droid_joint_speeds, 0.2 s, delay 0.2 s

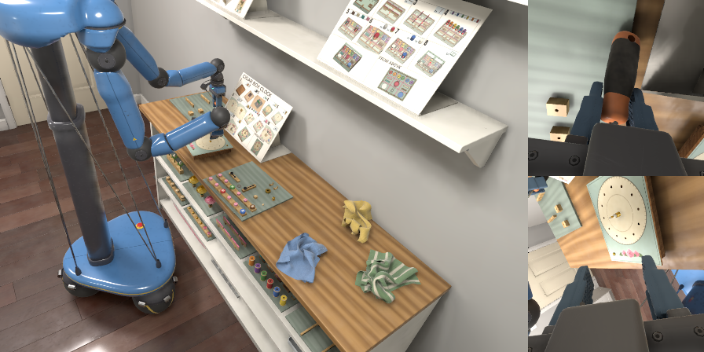R joints 0 4 112 48 -107 19, 439 -62 987, 3 71 -70, 1 -70 -71, 56. L joints 18 26 71 3 -98 -3, 562 356 872, 1 -4 -100, 24 -97 4, 30. Torso joints 731. Base. Camera 117 -1449 1862, 31 73 -61, 94 -32 10

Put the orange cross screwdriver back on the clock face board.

[0.02, -0.05, 0.07, 0.01, -0.02, -0.01, 0.40, 0.00, -0.06, 0.13, 0.00, -0.05, 0.01, 1.00, 0.002, 0.009, 0.004, 0.00]
